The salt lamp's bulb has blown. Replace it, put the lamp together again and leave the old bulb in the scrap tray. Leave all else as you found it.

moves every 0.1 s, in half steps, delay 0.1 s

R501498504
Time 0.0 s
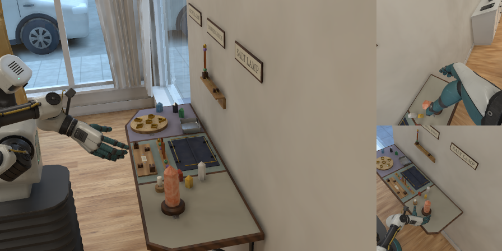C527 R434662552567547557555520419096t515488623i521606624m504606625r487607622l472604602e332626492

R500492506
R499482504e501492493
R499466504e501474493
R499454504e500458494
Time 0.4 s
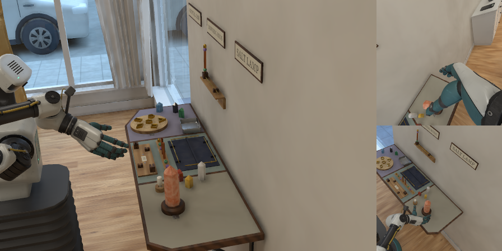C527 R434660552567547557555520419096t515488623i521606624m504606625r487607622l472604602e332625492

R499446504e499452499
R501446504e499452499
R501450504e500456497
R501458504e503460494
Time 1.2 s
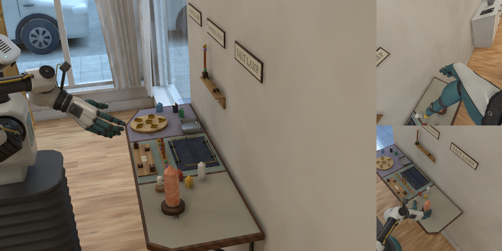C527 R434640551567547557555520419096t515488623i521606624m504606625r487607622l472604602e330603494

R501462504e506462491
R503458506e506460494
R503460506e506462494
R503464506e506464491
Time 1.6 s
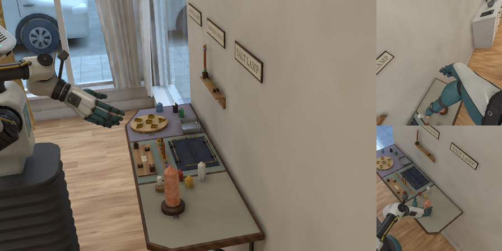C527 R434632552567547557555520419096t515488623i521606624m504606625r487607622l472604602e330593495

R501472504e511468489
R501486504
hold
hold
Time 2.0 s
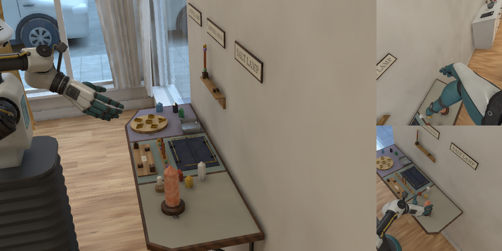C527 R434627552567547557555520419096t515488623i521606624m504606625r487607622l472604602e330585495

hold
hold
hold
R503496506
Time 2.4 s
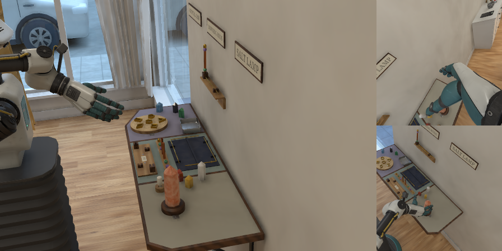C527 R434628552567547557555520419096t515488623i521606624m504606625r487607622l472604602e330585495

R503496508503500500500
R503494511506498500500
R504494515510496498500
R507492518514494500500
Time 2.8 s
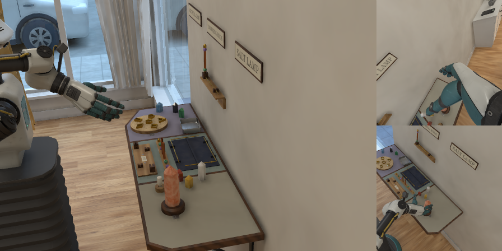C527 R434627553566545559556523420096t515488623i521606624m504606625r487607622l472604602e331585495

R507492521518494498500
R506490525521494498500
R506488531525492497500
R508486532530490498500
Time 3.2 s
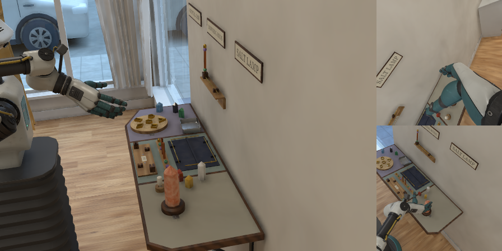C527 R435626557564535568560533427096t515488623i521606624m504606625r487607622l472604602e333588492

R506484534534488500500
R506480534537488499500
R506474537540488499500
R505472538544488501500
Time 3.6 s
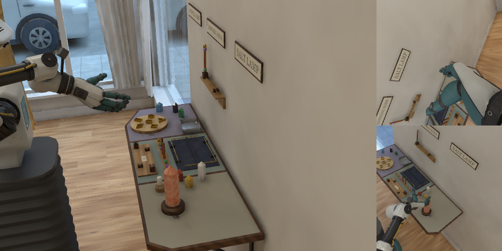C527 R436621564558515580566550443096t515488623i521606624m504606625r487607622l472604602e338596485

R502468538548486499500
R502462535551484499500
R502458533554482502500
R500456528558482503500
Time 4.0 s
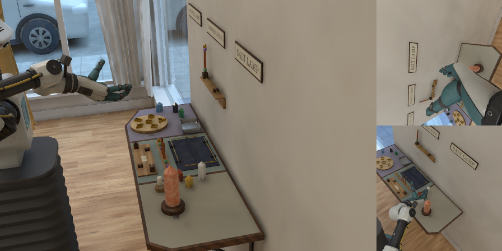C527 R435613570549486586570566471096t515488623i521606624m504606625r487607622l472604602e344605479

R498452525559480505500
R497448520561480503500
R497444514565478505500
R499444507567478506500
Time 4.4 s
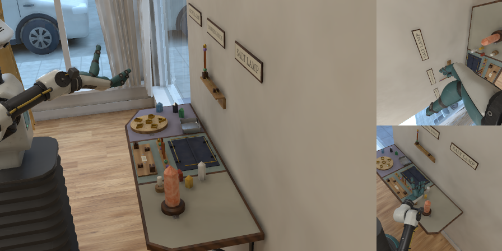C527 R434602573538450578569572513096t515488623i521606624m504606625r487607622l472604602e353619474

R499444499568476507500
R498446490568474507500
R498446482569472509500e557608505
R501448473572472509500e547592512
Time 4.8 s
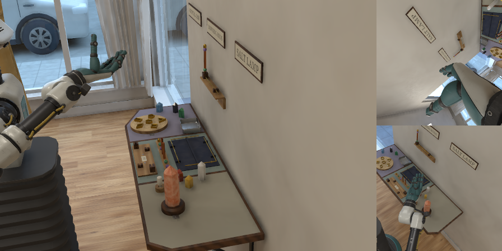C527 R433590570530419550558557558096t515488623i521606624m504606625r487607622l472604602e363638472

R502456466572470509500e547590521
R505462460574470507500e550602526
R506470453574468507500e546600536
R512474445575468509500e540590542
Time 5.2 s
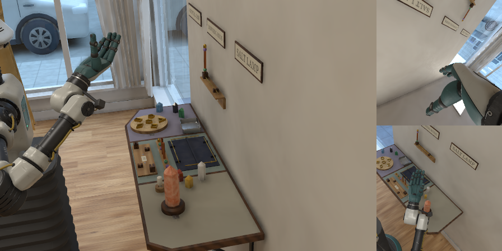C527 R434581558530405508538520590096t515488623i521606624m504606625r487607622l472604602e372657476

R513488440575468506500e537590548
R516496435576468505500e533582552
R520506433575468503500e529576556
R524516432575470503500
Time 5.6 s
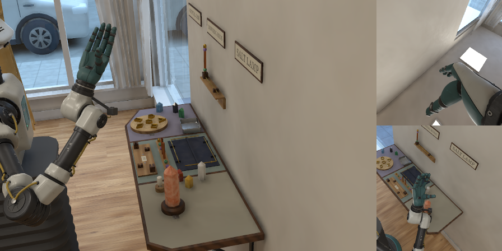C527 R438580542539415465515468594096t515488623i521606624m504606625r487607622l472604602e381677487

R526528430575470500500
R529540433575472500500
R530552437576474499500
R533562446575476497500
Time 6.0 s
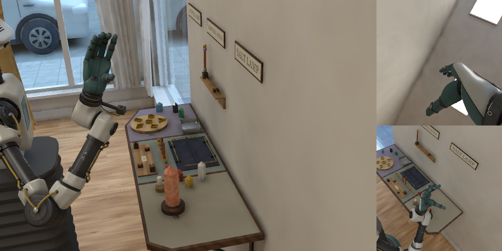C527 R445588525551444435497423564096t515488623i521606624m504606625r487607622l472604602e386692501

R542574446579476499500
R557592438588472502500
R574612435596470504500
R585624438596474507500
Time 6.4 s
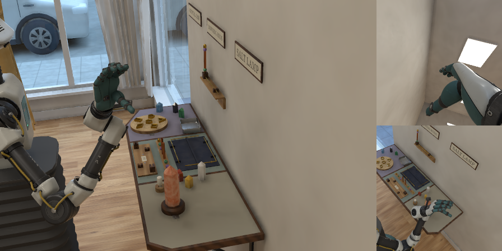C527 R456608512566489426490401506096t515488623i521606624m504606625r487607622l472604602e390703519

R587630448593480510500
R577630464586484514500
R566628478581488514500
R555622492574494516500
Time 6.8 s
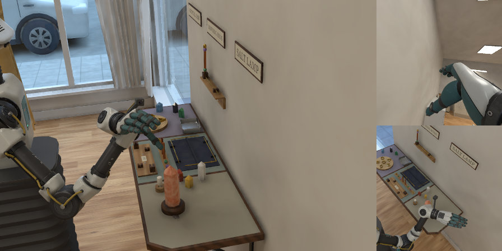C527 R475639503575539446502418443096t515488623i521606624m504606625r487607622l472604602e393705529

R545618502570498517500
R534610514564500517500
R526606522560502519500
R517596528554504522500
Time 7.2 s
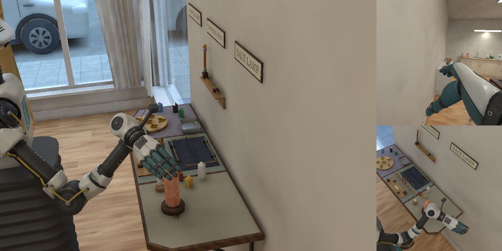C527 R484666505569568475511457410096t515488623i521606624m504606625r487607622l472604602e396704534

R512584531548506522500
R506578534544506521500
R502566535537506519500
R496558535533506518500
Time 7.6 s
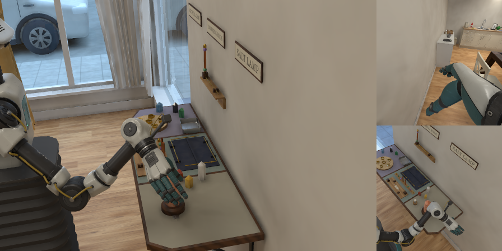C527 R486685513556583500511492401096t515488623i521606624m504606625r487607622l472604602e398703537

R493548533529504517500
R493542530524504515500
R492532526520504514500
R492524523516504512500
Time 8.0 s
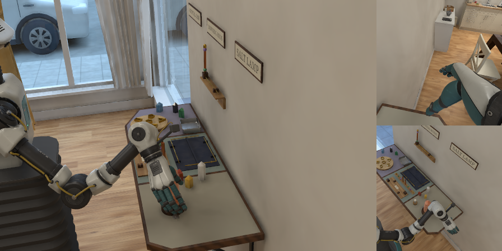C527 R485696520546587515506513401096t515488623i521606624m504606625r487607622l472604602e399702540

R495516517511502508500
R495510511507500507500
R494504506
hold
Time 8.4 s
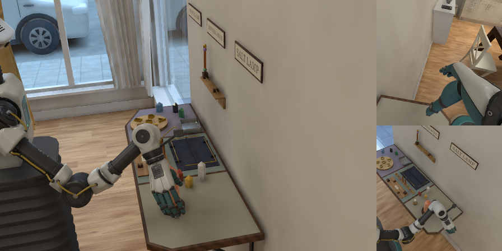C527 R484700523541589521504521402096t515488623i521606624m504606625r487607622l472604602e400702541

R497496503
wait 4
R497494503
R494492503
hold
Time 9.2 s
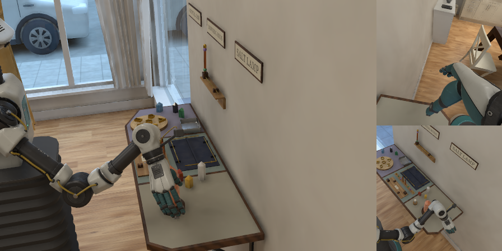C527 R484700523541589521504521402096t515488623i521606624m504606625r487607622l472604602e400702541

hold
hold
R486496503497504497500
R469496506493508493500
R448498511486514489500
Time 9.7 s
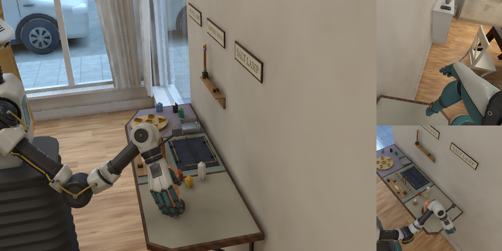C527 R482700523542589519503520402096t515488623i521606624m504606625r487607622l472604602e399702541

R431498514480520486500
R422500514479522485500
R427500512480520486500
R445500508483514489500
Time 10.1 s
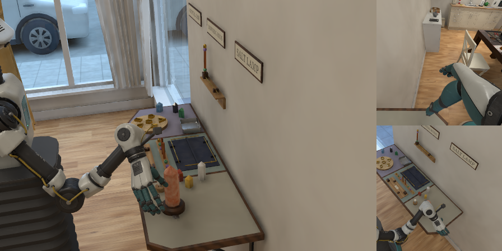C527 R468700525553585500490506401096t515488623i521606624m504606625r487607622l472604602e389712547

R466498506490510493500
R482498505496506496500
R492498503
R496498501
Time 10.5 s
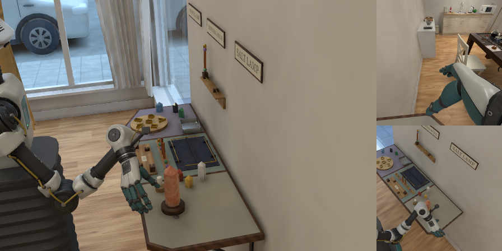C527 R462700525557582491484501401096t515488623i521606624m504606625r487607622l472604602e382717552

hold
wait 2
B500503500
B501511500
B503523500
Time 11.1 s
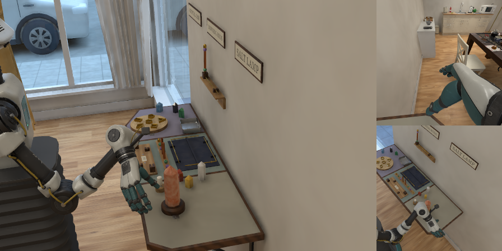C527 R462700525556582492484501401096t515488623i521606624m504606625r487607622l472604602e382717553

R497494511497500500500 B505535500
B506546499
B506554499
B507560499
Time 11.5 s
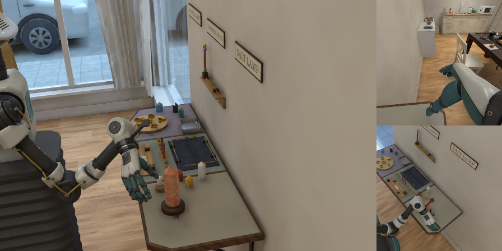C527 R460700542556582491484500401096t515488623i521606624m504606625r487607622l472604602e380717569

R497498497 B507563499
B507563499
B507562500
B507559500
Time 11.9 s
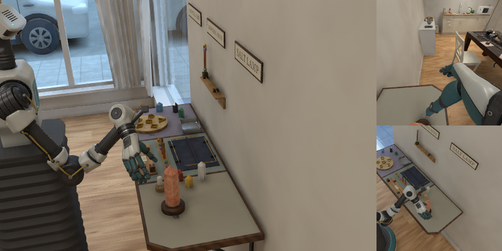C527 R457700570556582490484500401096t515488623i521606624m504606625r487607622l472604602e377717594

B507552499
B506543499
B504533500
B502522500
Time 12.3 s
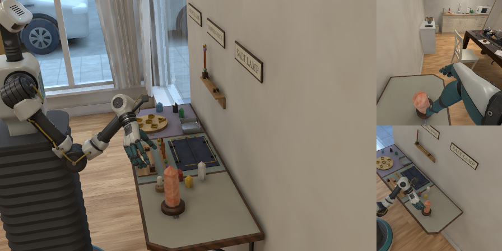C527 R455700592556582490483499401096t515488623i521606624m504606625r487607622l472604602e375717617

B501510500
hold
hold
hold
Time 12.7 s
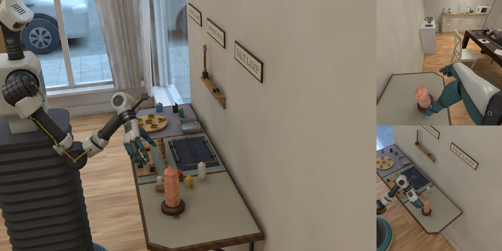C527 R454700595556582490483500401096t515488623i521606624m504606625r487607622l472604602e374717622

hold
hold
hold
hold
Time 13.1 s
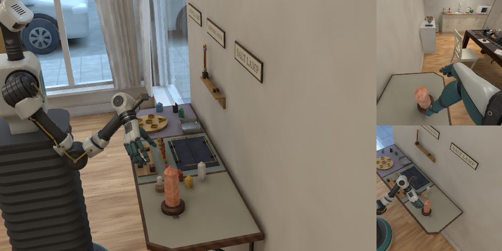C527 R454700595556582490483500401096t515488623i521606624m504606625r487607622l472604602e374717623

hold
R506508500501500501500t500503501i500497501m500496500r500497500l500498501
R516520501501500504500t500512501i500488501m500488500r500488500l500491505
R528538502500500506500m500488500r500488500
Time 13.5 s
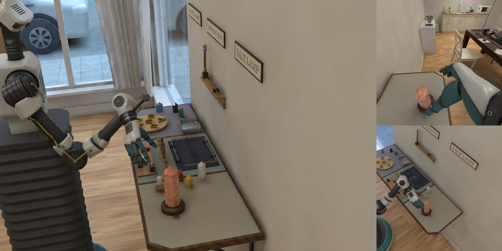C527 R455702595556583491483500401096t515489624i521604625m504604625r488605622l472603603e374717623

R538554501500500508500t500505501i500497500m500498500r500493500l500495503
R542562499502500510500t500518501i500491501m500495500r500497500l501497501
R541562498502500507500t500508501i500496501m500497500
R537560497t501521500i500488501m500492500
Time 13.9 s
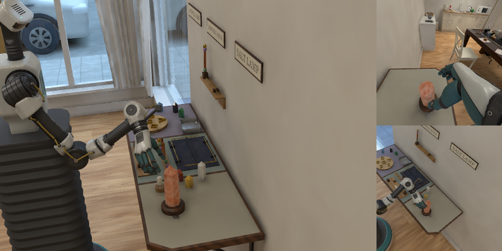C527 R463714595550586491483500401073t515506626i521591626m504595625r488594622l472595607e376716622

R531554497501500501500t500492499i500505499m500499500
R524540498i500505499m500501500
R517528500t500496499i500501499m500494500r500494500l500490502
R511522500t500506499i500491499m500488500r500488500l500482502
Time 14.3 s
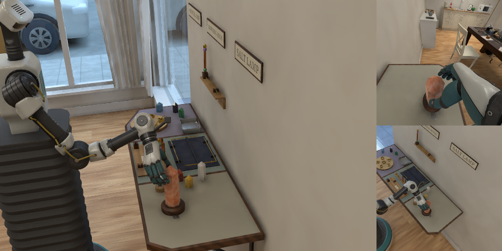C527 R470725594549587492483500401074t515504625i521593626m504592625r488594622l473594607e377715622

R508516500i500490500m500488500r500488500l500483502
R503506500t500509500i500489500m500488500r500488500l500487500
R499500501t500510500i500488500m500488500r500488500l500495500
Rt500510500i500488500m500501500r500489500l500497500
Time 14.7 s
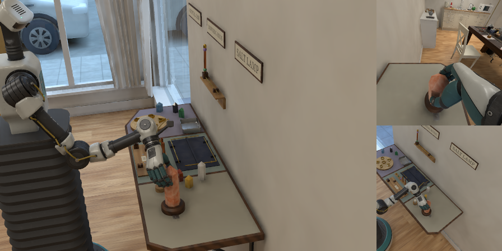C527 R472728593549587492483500401051t515514625i521580626m504579626r488579622l473574609e377715622

Rt500505499i500498500m500497499r500497500l500502500
R499496504t501522495i500491498m500493497
R499484504t503536489i499482495m500487496r500502500
R499470501t503540487i499479495m500486496
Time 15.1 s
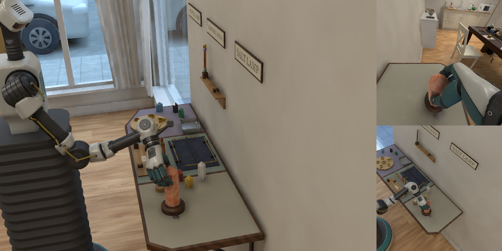C527 R472728594549587492483500401047t515516624i521578626m504578625r488573622l472575609e377715622

R497448500t504541486i499475494m501482496r500498500l500498500
R496432501t505540486r500496500l500497500
R496414501
R499408499m500482495
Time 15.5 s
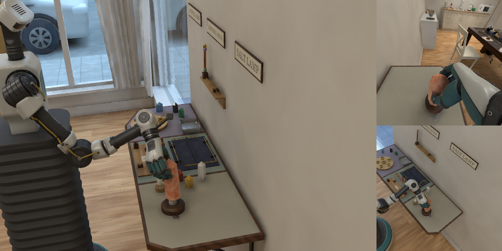C527 R472719594549587492483501401046t514517624i521578625m504579626r488571622l472573609e380713622

R510410487r500494498
R524426473
R545456448
R560488433
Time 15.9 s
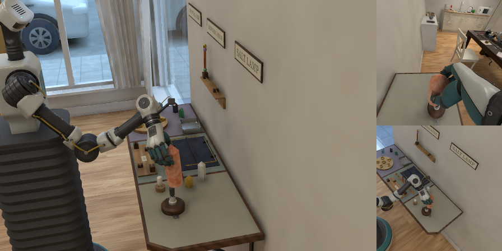C527 R476703589549587492483501401046t516517624i520578625m503578626r487569621l472572609e388706620

R567510423t503541486i500475494r501497500
R564522428
R553544440
R539566457
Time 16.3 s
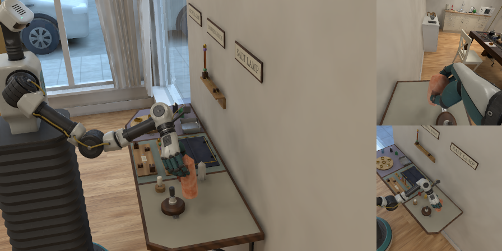C527 R491707574549587492483501401046t516517624i521578625m503578626r487569621l472572609e396697612

R519576477r500499500
R504576493
R497556503
R496534504
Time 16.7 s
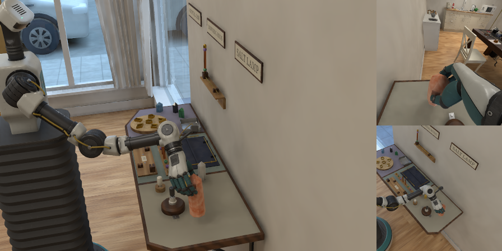C527 R495724569549587492483501401046t516517624i521578625m503578626r487569622l472572609e397696610

R497512503
R496504501
hold
Rt502541486
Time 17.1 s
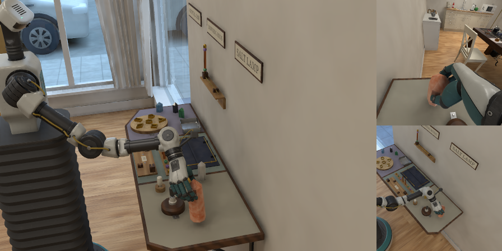C527 R495728569549587492483500401046t516517624i521578625m503578626r487569622l472572609e396697611

hold
hold
R494502503
R494512503
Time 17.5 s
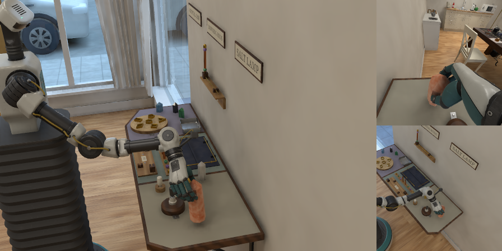C527 R495728569549587492483500401046t515517624i521577625m503578626r487569622l472572609e396697611

R496518501
R496516501
R497514503
R497514503t502532491i500481496m501486496
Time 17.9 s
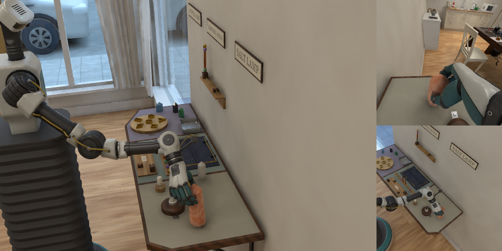C527 R495734569549587492483500401046t515517624i521577625m503578626r487569622l472572609e396698611

R496504501t500511498i500494499m500495499r500499500
R496502501t500499500i500501500m500501500r500501500l500501500
Rt500497500i500503500m500503500r500504500l500504500
Rt500496500i500505500m500505500r500506500l500506500
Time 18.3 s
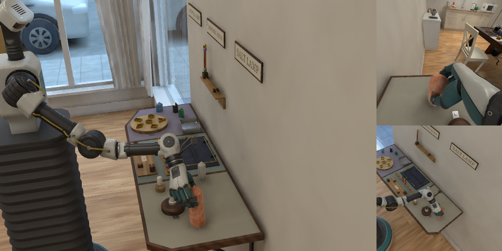C527 R495735569549587492483500401050t515514624i521579625m503579626r487570622l472572609e396698612

Rt499484499i500517500m500516499r500521500l501516500
Rt500483499m500514499r500520500l500517499
R496496501t500489499i500508499m500509499r500516500
Rt500498500l500507498
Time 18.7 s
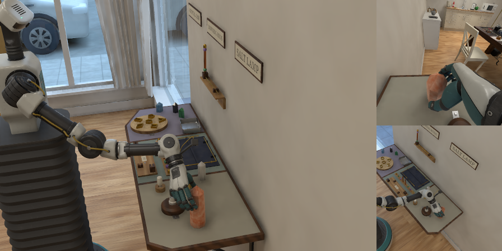C527 R495736569549587492483500401080t515499624i521594626m503593625r487590622l472590609e396697612

R494494503i500499500
R486484503m501499500
R473474505
R456458508t500501500r501500499
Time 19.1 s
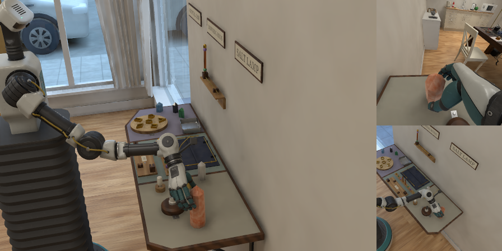C527 R493734569549587492483500401080t515499624i521594625m504594625r487593622l473593608e395699611

R442450516500502503500t500507500i500494500m500494500r501496499l500494501
R442456531503506511500t500513500i500488500m500488500r500489500l500488501
R451472547507512518500t500513500i500488500m500488500r500488500l500487501
R465486556509518525500t500512500i500488500m500488500r500488500
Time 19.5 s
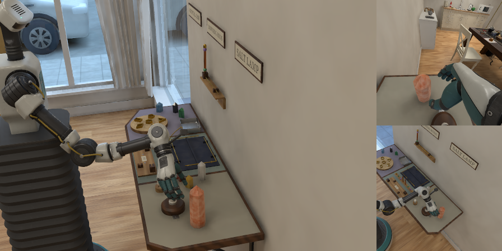C527 R482726573545589492480501402062t515508624i521585625m504585625r487586622l473583610e388705609

R475498557510520530500t501505500i500498500m500499500r500494500l499499499
R478504557510518530500t501518498i500491499m500496499r500495500l499499500
R478504554509518528500t500503500i500497500m500497500
R478504551510520527500t501512498i500491499m500494499l500499500
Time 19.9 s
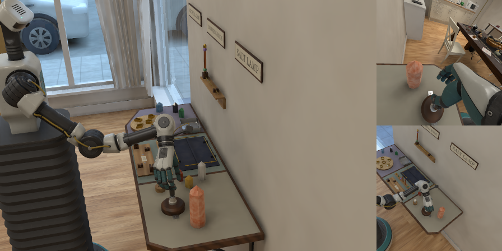C527 R476727585525597493467502406040t515523624i521576625m504578625r488577622l472579609e394701618

R479506547510518527500t500494501i500501500m500498500
R485510536509514523500
R490512521507512518500t499493501m500501501
R496512510504508513500
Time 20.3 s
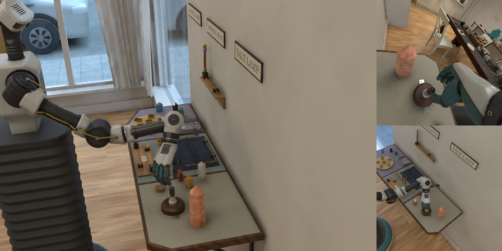C527 R472730593507600498455501411040t515520624i521575625m504575625r488576622l472578609e400693624

R497508506503506508500
R497504503503504506500
R496500501
R496500501
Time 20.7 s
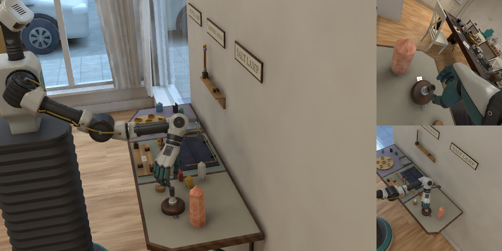C527 R472732594500600500451500413042t515518624i521575625m504576625r488576622l472578609e404687625

R496498501500500500500
hold
hold
R499510501t500503500i500499501m500499500r500496500l500496500
R499526501t501514498i500494500m500496499
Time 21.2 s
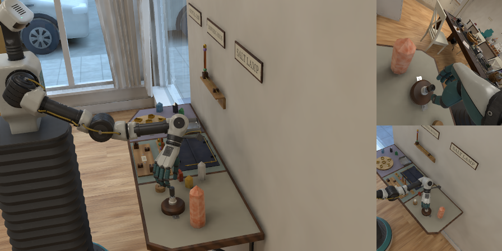C527 R472732594500600500451500413042t515518624i521575625m504576625r488576622l472578609e404687625

R497540503t500505500i500498500m500498500r500497500
R496542501t501513497i500493498m500495499r500495500l500495500
R496534501t500500501i500496500m500496500r500495500l500495500
R496522501t500500501m500495500r500495500l500495500
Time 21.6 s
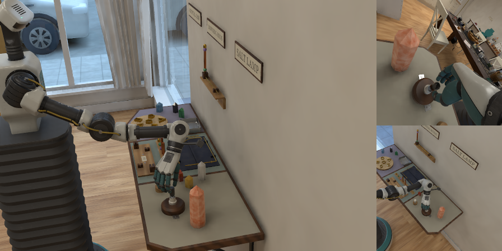C527 R472740594500600500451500413030t515527623i521571625m504572625r488571622l472573609e404686626

R497510503t499498502i500498501m500496501r500495500l500495500
Rt500502500i500496500m500496500r500495500l500495500
Rt500504500i500496500m500495500r500495500l500495500
Rt500504500i500501500m500495500r500495500l500495500
